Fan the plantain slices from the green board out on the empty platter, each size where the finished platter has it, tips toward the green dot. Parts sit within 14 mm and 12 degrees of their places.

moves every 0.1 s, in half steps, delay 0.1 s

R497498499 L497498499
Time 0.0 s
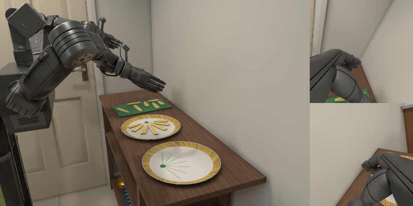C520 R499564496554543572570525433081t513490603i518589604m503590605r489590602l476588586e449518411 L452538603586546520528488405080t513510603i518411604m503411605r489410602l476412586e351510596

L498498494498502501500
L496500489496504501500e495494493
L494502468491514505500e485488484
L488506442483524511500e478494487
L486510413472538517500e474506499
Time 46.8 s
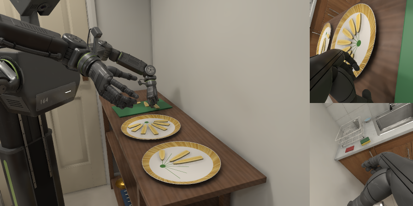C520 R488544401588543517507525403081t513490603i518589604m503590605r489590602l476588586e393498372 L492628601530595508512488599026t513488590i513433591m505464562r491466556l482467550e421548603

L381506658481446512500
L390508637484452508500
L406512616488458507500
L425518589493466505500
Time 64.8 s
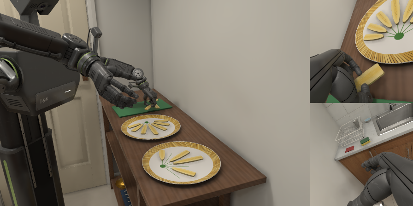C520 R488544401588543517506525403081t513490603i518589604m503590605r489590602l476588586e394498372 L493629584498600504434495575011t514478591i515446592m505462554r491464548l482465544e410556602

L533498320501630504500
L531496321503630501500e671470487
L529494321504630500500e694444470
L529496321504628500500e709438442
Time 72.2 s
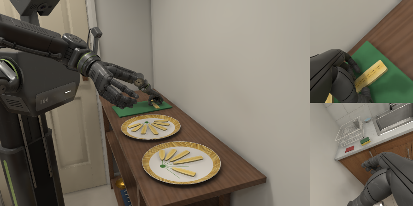C520 R488544401588543517507525403081t513490603i518589604m503590605r489590602l476588586e393498372 L498638622500600500405500467019t513483591i514439592m505463563r491466555l482468550e410563600

Li501505500
Lt501498500i501505500
Lt501496500i500505500
Lt501496500i500505500
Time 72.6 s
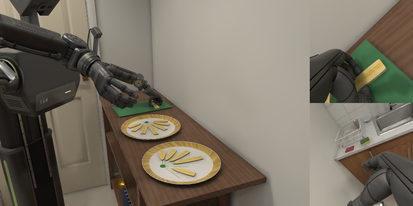C520 R488544401588543517507525403081t513490603i518589604m503590605r489590602l476588586e393498372 L498639622500600500405500467014t514481591i515445591m505463563r491466555l482468550e410563600

Li500503500
Lt500499499i500502499m500500499l500500499
Lt500497498i501503498m500500497r500500497l500500498
L497496499
L499492498t500496499i501505499m500500497l501500498
L499484498m500500497r500500498l501500498
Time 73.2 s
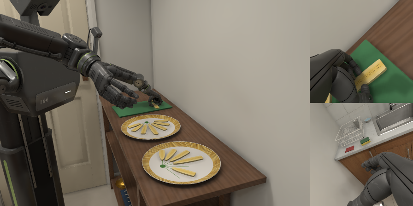C520 R488544401588543517507525403081t513490603i518589604m503590605r489590602l476588586e393498372 L498639622500600500405500467011t514478590i515446591m505463560r491466553l482468548e410563600

L497478499r500500498e491498499
L497474499i501505498m500500497r500500498l500500498
L497472499
L497476499m500500498r500500498l500499498
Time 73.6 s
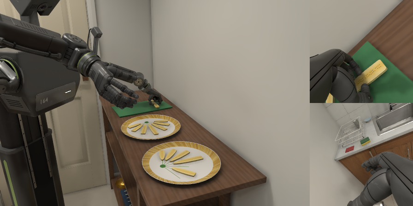C520 R488544401588543517507525403081t513490603i518589604m503590605r489590602l476588586e393498372 L498635622500600500405500467011t514478591i515446592m505463556r492466551l482467546e409562600

L497480499
L497486499
hold
L497494499m500499499r500499499l500499499
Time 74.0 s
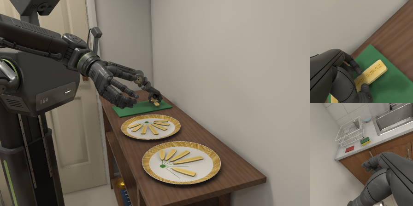C520 R488544401588543517507525403081t513490603i518589604m503590605r489590602l476588586e393498372 L498633622500600500405500467010t514478591i515446592m505463555r492466549l482467545e408561600

hold
hold
hold
L499496496
L499494492
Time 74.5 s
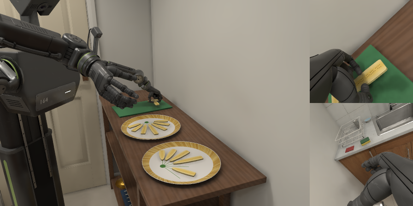C520 R488544401588543517507525403081t513490603i518589604m503590605r489590602l476588586e393498372 L498633622500600500405500467011t514478591i515446592m505462554r492465549l482466544e408561600

L502490478500496500500
L506484459498494501500
L512480431497488503500
L516480402494482507500e505520496
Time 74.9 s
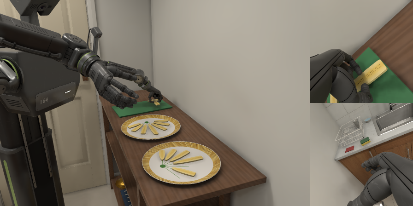C520 R488544401588543517507525403081t513490603i518589604m503590605r489590602l476588586e393498372 L499631617499600499406499465011t514478591i515446592m505462554r492465549l482466544e407561600

L521482367492476512500e525526497
L527484342491472514500e551526498
L533486320487468516500e582514501
L534488306485464517500e625468507
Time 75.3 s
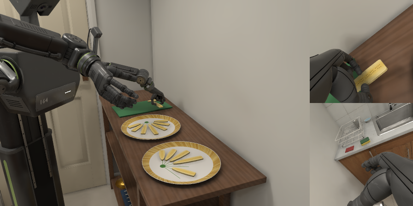C520 R488544401588543517506525403081t513490603i518589604m503590605r489590602l476588586e393498372 L503629594493600494412491453011t514478591i515446592m505462554r492465549l482466544e413565600

L536490299485462517500e669424503
L535492296484462515500e703394486
L533496292485462512500e719398456
L531500286485462510500e716420421
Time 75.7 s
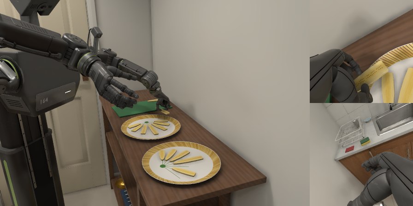C520 R488544401588543517506525403081t513490603i518589604m503590605r489590602l476588586e393498372 L510627563488598484425481437011t514478591i515446592m505462554r492465549l482466544e441552599

Re500500500 L529502283488462507500e705450393
L530500285491462504500e691470366
L530502285493462498500e677478341
L531502286498462494500
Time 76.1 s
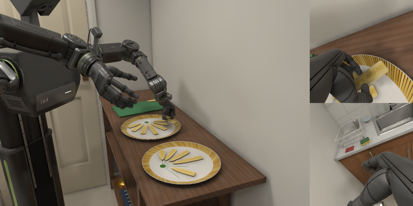C520 R488544401588543517506525403081t513490603i518589604m503590605r489590602l476588586e393498372 L516628530490597477440475424011t514478591i515446592m505462554r492465549l482466544e472545581

L532502288503462492500e639486294
Re500500500 L532502288507462491500e615474265
L532502288508462488500e586466239
L532500290512462487500e550468230
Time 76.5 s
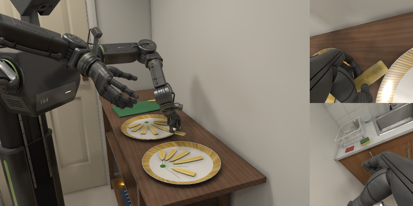C520 R488544401588543517506525403081t513490603i518589604m503590605r489590602l476588586e393498372 L523629494499598479458481411011t514478591i515446592m505462554r492465549l482466544e492542547

L532498301512462487500e515486235
L528498313511466489500e484504255
L524502336507470491500e465526295
Re502500499 L517508362506476493500e455546333
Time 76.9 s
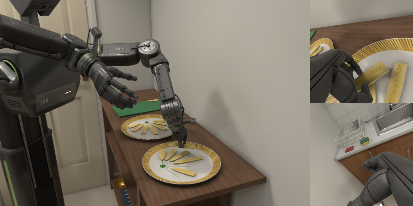C520 R488544401588543517506525403081t513490603i518589604m503590605r489590602l476588586e393498372 L528629469507599486473488404011t514478591i515446592m505462554r492465549l482466544e493541509

L512516399502482495500e457556377
L507526431e462558414
L505534462499494498500e470552445
L502538482
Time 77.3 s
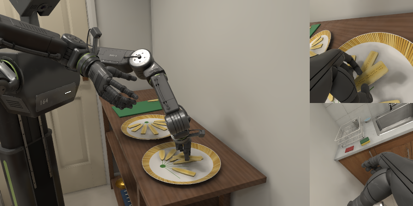C520 R488544401588543517507525403081t513490603i518589604m503590605r489590602l476588586e393498372 L530633454509599488482490402011t514478591i515446592m505462554r492465549l482466544e487549492

L500538496
L498532501
L499522503499500498500
hold
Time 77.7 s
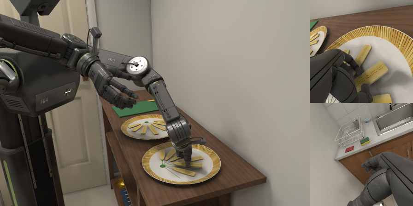C520 R488544401588543517507525403081t513490603i518589604m503590605r489590602l476588586e393498372 L530638454510599488482490402011t514478591i515446592m505462554r492465549l482466544e486554490

L499504503
hold
hold
L499498503t500498499i500504498r500499500
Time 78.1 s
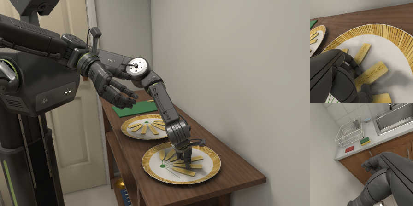C520 R487544401588543517507525403081t513490603i518589604m503590605r489590602l476588586e393498372 L530639454510599488482490402011t514478591i515446592m505462554r492465549l482466544e485555490

L499494503t500499499i500501499r500499500
L499486503t500501500i500499500r500501500
L499476503t500502500i500498500r500501500
L498456505t500503500i500498500
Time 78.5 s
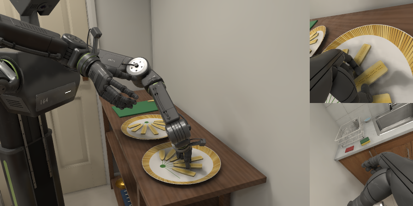C520 R488544401588543517507525403081t513490603i518589604m503590605r489590602l476588586e393498372 L530637454510599488482490402012t514479591i515445592m505462554r492465549l482466544e486553490

L499444509t500503500i500497500e510450509
L502448521t499507500i499491500m500501504r500500502l500500501e514450518
L505464535500498500500t498508500i498490500m500500505l500501504
L510480560t499505499m500500505r500501505
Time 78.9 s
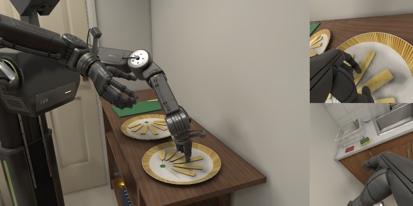C520 R487544401588543517507525403081t513490603i518589604m503590605r489590602l476588586e393498372 L530630456511599488482490402023t514486591i514437592m505463557r492466550l482466545e488546493

L516492586502496499500m500500504
L525496619502494499500m500501503r500500504
L527498648501492497500r500500502l500500501e531464602
L532498676501492497500m500500501l500500501e528462622
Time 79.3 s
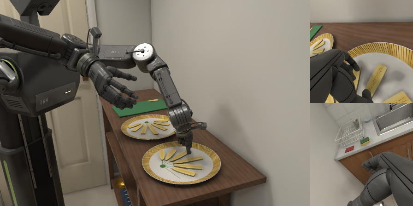C520 R488544401588543517507525403081t513490603i518589604m503590605r489590602l476588586e393498372 L534629471512599489484491402026t513488590i513434592m505464561r492466555l482467548e493541506

L531498696503490497500m500500501r500500501l501501502e520462634
L530500709504490499500e512482654
L524500716504488499500e501492663
L515500717504488499500e486506675
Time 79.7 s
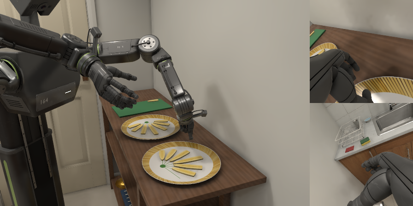C520 R488544401588543517507525403081t513490603i518589604m503590605r489590602l476588586e393498372 L539629502514599491489492401026t513488590i513434592m505464562r492466556l483468550e495536529

L509500717504488499500e471520679
L500498715503486497500e455526676
L491498714503486497500e439530669
L479498712505484496500e425534660
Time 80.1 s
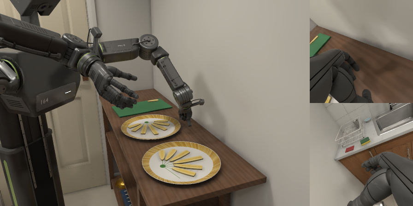C520 R488544401588543517507525403081t513490603i518589604m503590605r489590602l476588586e393498372 L540629536515599493496493400026t513488590i513434592m505464562r492466556l483468550e489539557

L470498709505484496500e412538650
Re504502500 L458500707505484496500e399540638
L449500706505482496500e389536624
L436498705505482496500e384532609
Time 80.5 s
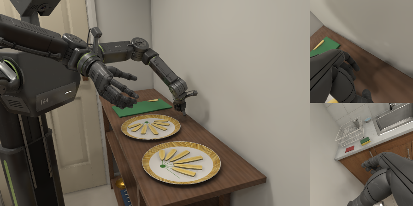C520 R488544401588543517507525403081t513490603i518589604m503590605r489590602l476588586e393498372 L534629573517598496505495400026t513488590i513434592m505464562r492466556l483468550e474544580

L429498704505480496500e382524595
L417496702506480498500e380518583
L409498698506480498500e387510569
L402498695506480498500e391498557
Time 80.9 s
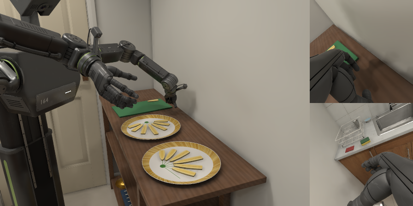C520 R488544401588543517507525403081t513490603i518589604m503590605r489590602l476588586e393498372 L523629600519598499514497401026t513488590i513434592m505464562r492466556l483468550e455548594

L398498690506480498500
L400496678506480498500
L405496664506482498500
L415500640503484497500
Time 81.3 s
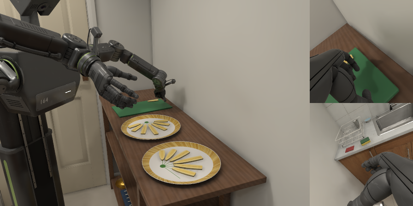C520 R488544401588543517507525403081t513490603i518589604m503590605r489590602l476588586e393498372 L508629629519598503525499403026t513488590i513434592m505464562r492466556l483468550e440547600

L429506615504488499500
L443514586502490499500
L459522561502492499500
L476524537
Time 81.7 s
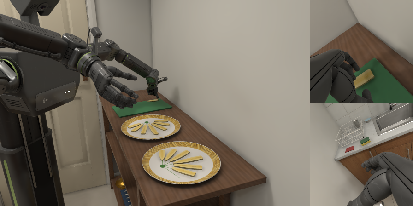C520 R488544401588543517507525403081t513490603i518589604m503590605r489590602l476588586e393498372 L498631645520598505531499405026t513488590i513434592m505464562r492466556l483468550e436546601

L485524521
L491518510
L494512502
hold
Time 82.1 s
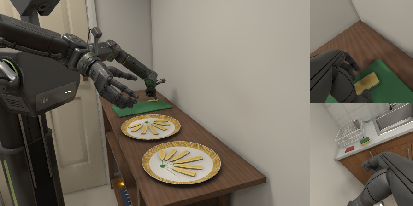C520 R488544401588543517507525403081t513490603i518589604m503590605r489590602l476588586e393498372 L496635648520598506532499405026t513488590i513434592m505464562r492466556l483468550e438547600

hold
hold
hold
L499506498502500499500t500496500i500505500
L499514498
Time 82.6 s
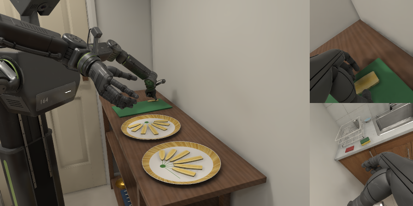C520 R488544401588543517507525403081t513490603i518589604m503590605r489590602l476588586e393498372 L496636647520598506532500405023t513486590i513436592m505464562r492466556l483468550e439547600

L499518498i501505500
L499516498t501498500i501505500
L497510499i501505500
Lt500498500i500505500
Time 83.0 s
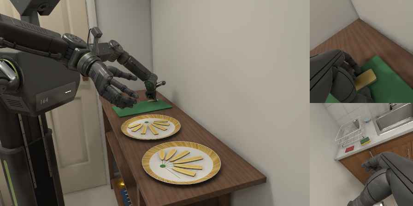C520 R488544401588543517507525403081t513490603i518589604m503590605r489590602l476588586e393498372 L497638647520598507532500405018t514483590i514442592m505464562r492466556l483468550e441547600

Lt500496500i500505500
Lt500496500i500505500
Lt501496500i501505500
Lt500499500i500502499
Lt500497499i501504498m500500498r500500498l500499499
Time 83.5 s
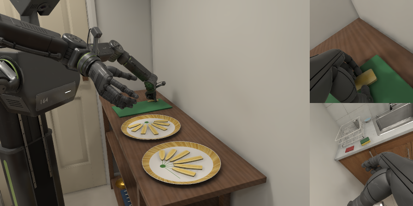C520 R488544401588543517507525403081t513490603i518589604m503590605r489590602l476588586e393498372 L496639647520598507532500405013t514480591i515446592m505464562r492466556l483468550e442547599

Lm500500497l500500498
L497496499t500495499i501506498r500500497
L497492499m500500497l500500498e503494501
L497484499m500500497r500500498l501500498e501486502
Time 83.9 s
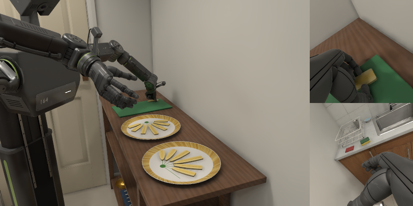C520 R488544401588543517507525403081t513490603i518589604m503590605r489590602l476588586e393498372 L497638647520598507532500405011t514479591i515446592m505463560r492466553l482467548e441547600

L497478499r500500498
L497474499t500497498m500500497r500500498l500500498
L497472499
L497476499r500500498l500499499
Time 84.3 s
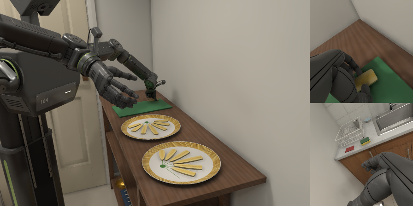C520 R488544401588543517507525403081t513490603i518589604m503590605r489590602l476588586e393498372 L496635647520598507532500405011t514479592i515447592m505463555r492467551l482467545e440545600

L497480499
L498486501
hold
Lm500499499r499499499l500499499
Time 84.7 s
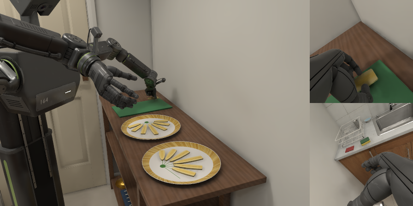C520 R488544401588543517507525403081t513490603i518589604m503590605r489590602l476588586e393498372 L497633647520598507532500405011t515479592i515447592m505463555r492467550l482466545e438544600

hold
hold
L499496496
L500494494500502500500
L503490486500504500500r500499499
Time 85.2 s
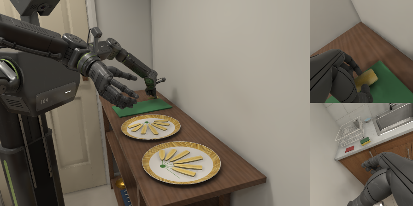C520 R488544401588543517507525403081t513490603i518589604m503590605r489590602l476588586e393498372 L497632647520598507532500405011t515479592i515447592m505462554r491466549l482465544e438544600

L510486475500508500500
L519482456500512500500
L529480435500516500500
L541482411500522500500
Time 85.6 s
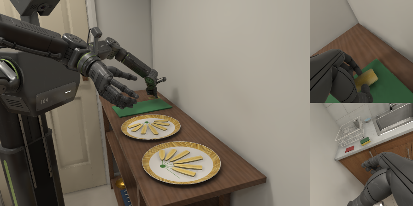C520 R488544401588543517507525403081t513490603i518589604m503590605r489590602l476588586e393498372 L500630640520598505525500403011t515479592i515447592m505462554r492465548l482465544e437543601

L550488386500528500500
L564494361500534500500
L572496341499538498500
L576498325499542498500
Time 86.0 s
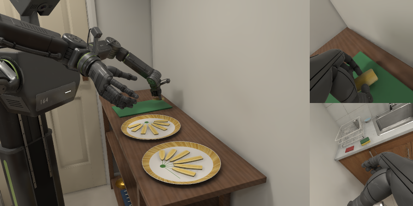C520 R488544401588543517506525403081t513490603i518589604m503590605r489590602l476588586e393498372 L509629622520598503510501401011t515479592i515447592m505462554r492465548l482465544e440543600

L575498312499544498500
L574498304500544500500
L569498302500544500500
L564498299498544501500
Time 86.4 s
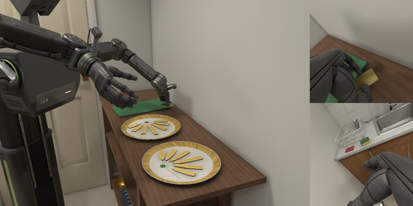C520 R488544401588543517506525403081t513490603i518589604m503590605r489590602l476588586e393498372 L521629593521598498487501401011t515479592i515447592m505462554r492465548l482465544e450546596

L556498300498542501500
L549498299497542499500e594524438
L540498298499540498500e595520429
L531496297499538498500
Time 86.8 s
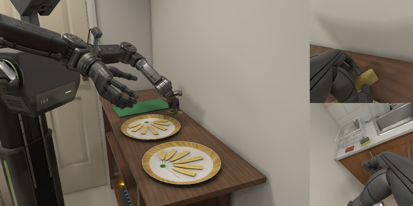C520 R488544401588543517506525403081t513490603i518589604m503590605r489590602l476588586e393498372 L530629562519598493465500406011t515479592i515447592m505462554r492465548l482465544e465550587

L522496296500536500500
L510496294500534500500e597504391
L501498294498534501500e597490374
L493496295500532500500t499496497i501505498e595472358
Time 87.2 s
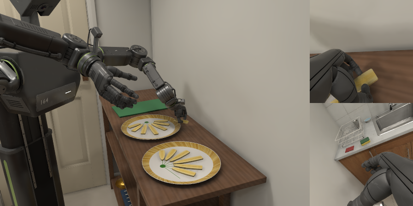C520 R488544401588543517506525403081t513490603i518589604m503590605r489590602l476588586e393498372 L533629530518598490448501415011t515479592i515447592m505462554r492465548l482465544e480552572

L487496295500532500500e585472343
L480496293500530500500e571476335
L472496294500528500500e556478328
L465498293498526501500e539490324
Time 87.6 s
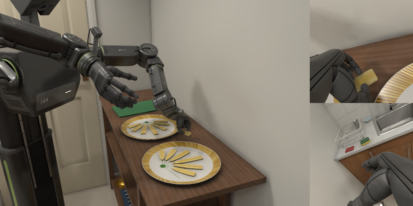C520 R488544401588543517506525403081t513490603i518589604m503590605r489590602l476588586e393498372 L531629497516598487435501424011t514478591i515446593m505462554r492465548l482465544e492548547

L459496295498524501500e523480315
L455496301498524501500e506476311
L453498312499522498500e489480318
L456498331499520498500e477496342
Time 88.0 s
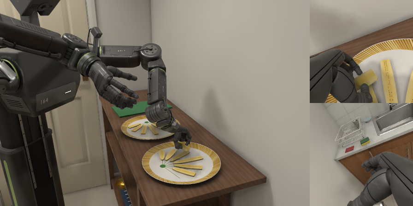C520 R488544401588543517506525403081t513490603i518589604m503590605r489590602l476588586e393498372 L526629466514598485426500433011t514478591i515446593m505462554r492465548l482465544e495544519

L459498351499516498500
L466500378498514501500
L472506406498510501500
L479518435498508501500
